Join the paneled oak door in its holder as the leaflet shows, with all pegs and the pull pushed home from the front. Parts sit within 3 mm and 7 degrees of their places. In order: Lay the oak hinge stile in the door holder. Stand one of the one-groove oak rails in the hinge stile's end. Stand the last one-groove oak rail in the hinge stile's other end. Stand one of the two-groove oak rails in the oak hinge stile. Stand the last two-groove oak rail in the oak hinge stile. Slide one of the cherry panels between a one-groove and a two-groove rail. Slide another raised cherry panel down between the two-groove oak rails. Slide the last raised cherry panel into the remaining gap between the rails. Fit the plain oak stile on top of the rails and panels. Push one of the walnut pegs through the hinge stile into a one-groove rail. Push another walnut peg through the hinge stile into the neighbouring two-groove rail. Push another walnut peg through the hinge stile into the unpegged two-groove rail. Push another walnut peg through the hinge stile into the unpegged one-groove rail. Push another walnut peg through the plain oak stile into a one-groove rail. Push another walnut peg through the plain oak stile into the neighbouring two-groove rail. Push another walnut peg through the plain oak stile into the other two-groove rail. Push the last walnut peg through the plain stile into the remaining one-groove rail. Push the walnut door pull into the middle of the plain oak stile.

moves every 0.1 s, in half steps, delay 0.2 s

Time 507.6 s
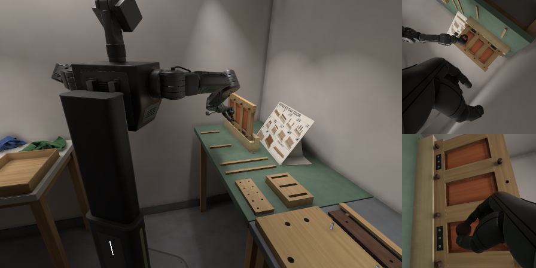C523 R551610581561580499536474590012t513522604i513555605m506538553r492536547l482535543e534540498 L384576619558501581420482557022t512484604i513437605m506464562r492466555l483468550e323535532

R495432564506452485500
R496432562508452486500
R497434560508452486500
R499438554507456488500
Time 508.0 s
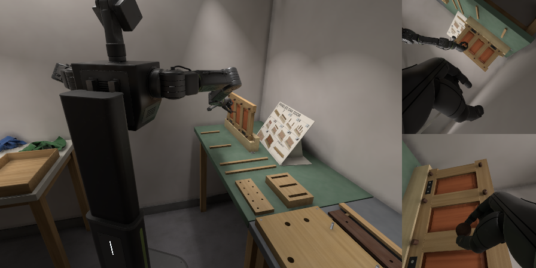C523 R550599593565573518508469595012t513522604i513555605m506538553r492536547l482535543e535536497 L384576619558501581420482557022t512484604i513437605m506464562r492466555l483468550e324535532

R511452548506464489500
R524468538503472492500
R534484525
R535496513
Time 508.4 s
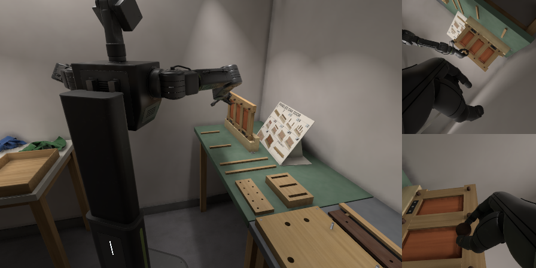C523 R551589604564568537482466592012t513522604i513555605m506538553r492536547l482535543e534535497 L384576619558501581420482557022t512484604i513437605m506464562r492466555l483468550e323535532

R524500505
R513502500
hold
hold
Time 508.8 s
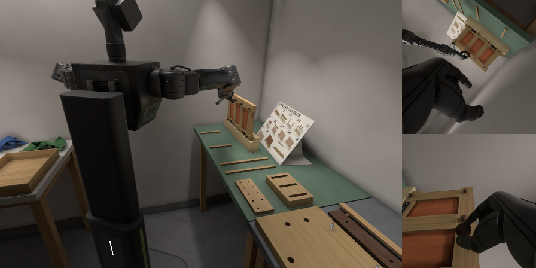C523 R555589606563567539478466592012t513522604i513555605m506538553r492536547l482535543e534536498 L384576619558501581420482557022t512484604i513437605m506464562r492466555l483468550e323535532

hold
R504496498500498500500
R507496498500496500500
R510496497502494501500
R510496497
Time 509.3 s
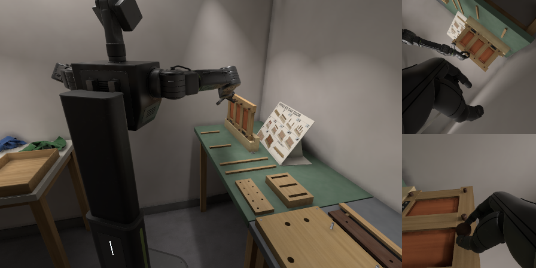C523 R556589606563567540478466592012t513522604i513555605m506538553r492536547l482535543e534536498 L384576619558501581420482557022t512484604i513437605m506464562r492466555l483468550e323535532

R510496497
R510498497500498500500
R510498497
hold
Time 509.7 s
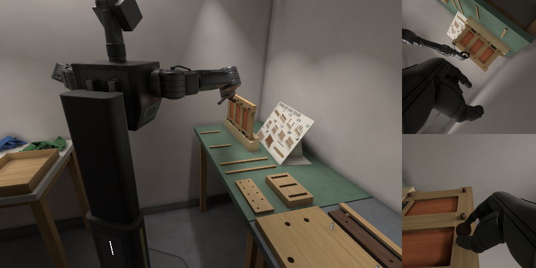C523 R557588606561567542476466591012t513522604i513555605m506538553r492536547l482535543e534536497 L384576619558501581420482557022t512484604i513437605m506464562r492466555l483468550e323535532

hold
hold
hold
R504498498
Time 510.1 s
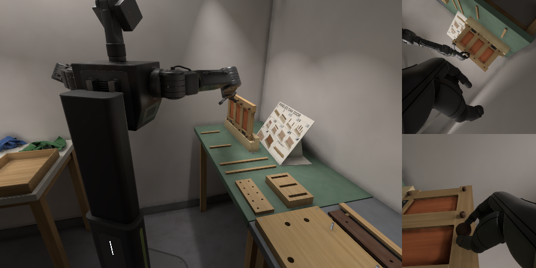C523 R558588606561567542475466591012t513522604i513555605m506538553r492536547l482535543e534537498 L384576619558501581420482557022t512484604i513437605m506464562r492466555l483468550e323535532

R508498499
R513500500
R514500498t500512497
R513500500
R513498500
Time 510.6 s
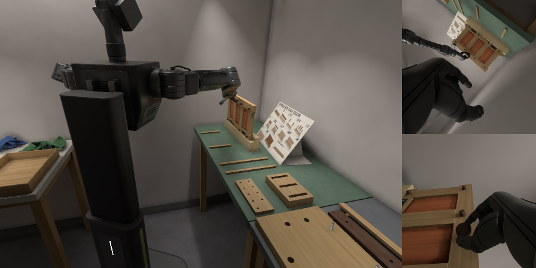C523 R560589607561567542475466591012t513522604i513555605m506538553r492536547l482535543e534537498 L384576619558501581420482557022t512484604i513437605m506464562r492466555l483468550e323535532

R513498500
R513498500
hold
hold
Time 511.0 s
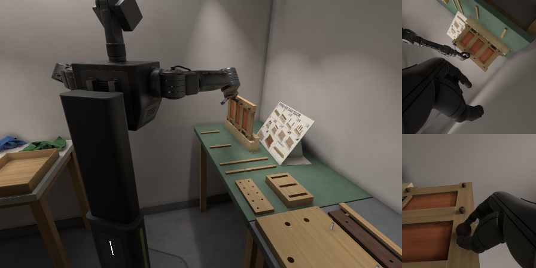C523 R562589607561567542475466591011t512522604i513555605m506538553r492536547l482535543e533538499 L384576619558501581420482557022t512484604i513437605m506464562r492466555l483468550e323535532

hold
hold
R501498496t500506499i501494499
Rt499500500i500499500
Rt500499500i500501500
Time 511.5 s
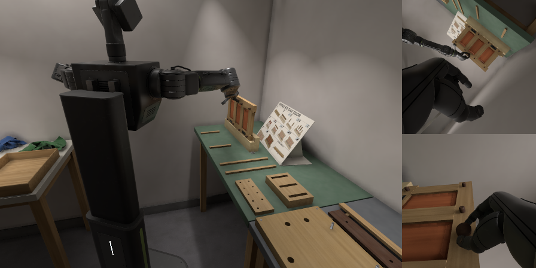C523 R563589608561567542475466591011t512522604i513555605m506538553r492536547l482535543e533538499 L384576619558501581420482557022t512484604i513437605m506464562r492466555l483468550e323535532

Rt500498500i500501500
Rt500498500i500502500
Rt500497500i500503500
Rt500492500i500509500m500499504r500500502l500499503
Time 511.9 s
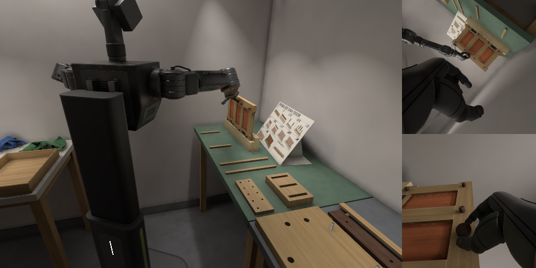C523 R563589607561567542475466591014t512520605i512556606m506538553r492536547l482535543e533538499 L384576619558501581420482557022t512484604i513437605m506464562r492466555l483468550e323535532

Rt501490500i500512500m500498506r500499503
Rm500499507r500498506l500498505
Rm500500505l500499503
Rm499500504r500500503l500500502
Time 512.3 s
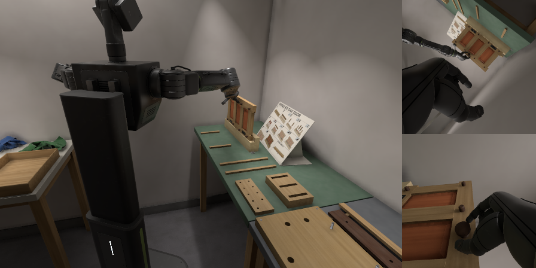C523 R563589607561567542475466591026t512512605i512566606m506536557r492535549l482534545e533538499 L384576619558501581420482557022t512484604i513437605m506464562r492466555l483468550e323535532

Rr500500502l500500501
Rr500500502l500500501
Rl500500501
Rl501500501
R498498496r500500501l501499502
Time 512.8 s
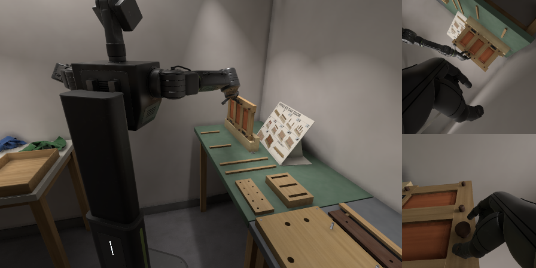C523 R563589607561567542475466591031t512509604i512569606m505536562r492534555l482533549e533538499 L384576619558501581420482557022t512484604i513437605m506464562r492466555l483468550e323535532

Rl501500501
Rl500500501
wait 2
R496498495
R492498494
R482498491e499492504
R468500489
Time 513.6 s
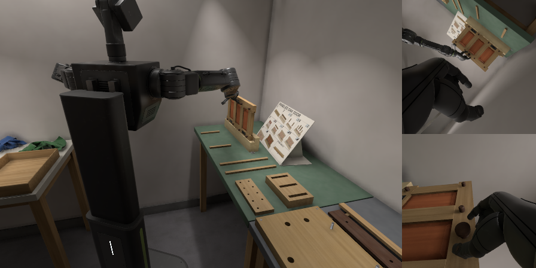C523 R562588607561567542475466591031t512509604i512569606m505536562r492534556l482533550e533538498 L384576619558501581420482557022t512484604i513437605m506464562r492466555l483468550e323535532

R454500485
R442500481
R433498480
R430498480
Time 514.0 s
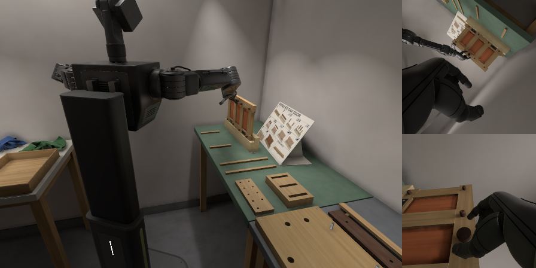C523 R557589606561567542475466591031t512509604i512569606m505536562r492534556l482533550e534535497 L384576619558501581420482557022t512484604i513437605m506464562r492466555l483468550e323535532

R430498480e499486502 Le505500504
R434498481
R445500484
R458500486
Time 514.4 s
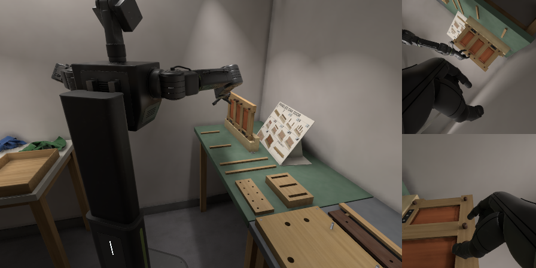C523 R546588603561567542475466591031t513509604i512569606m505536562r492534556l482533550e535533496 L384576619558501581420482557022t512484604i513437605m506464562r492466555l483468550e323535532

hold
R489498494
hold
hold
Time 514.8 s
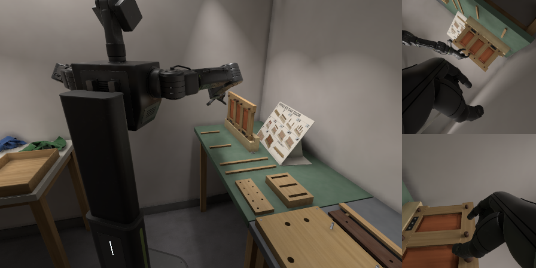C523 R539588602561567542475466591031t513509604i512569606m505536562r492534556l482533550e535533496 L384576619558501581420482557022t512484604i513437605m506464562r492466555l483468550e323535532

hold
hold
hold
hold
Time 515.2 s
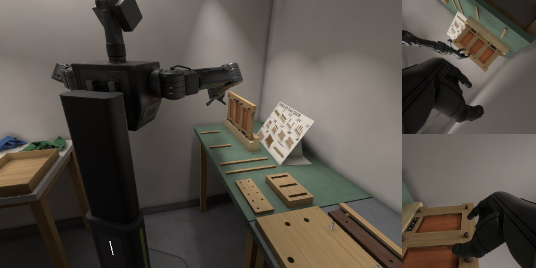C523 R539588602561567542475466591031t513509604i512569606m505536562r492534556l482533550e535533496 L384576619558501581420482557022t512484604i513437605m506464562r492466555l483468550e323535532

hold
hold
hold
hold
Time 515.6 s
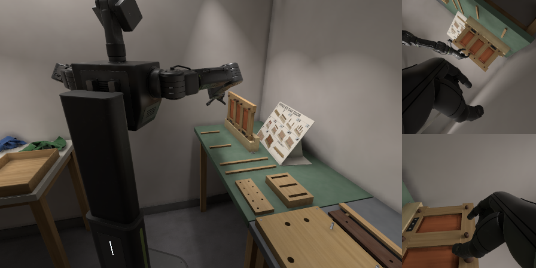C523 R539588602561567542475466591031t513509604i512569606m505536562r492534556l482533550e535533496 L384576619558501581420482557022t512484604i513437605m506464562r492466555l483468550e323535532

done
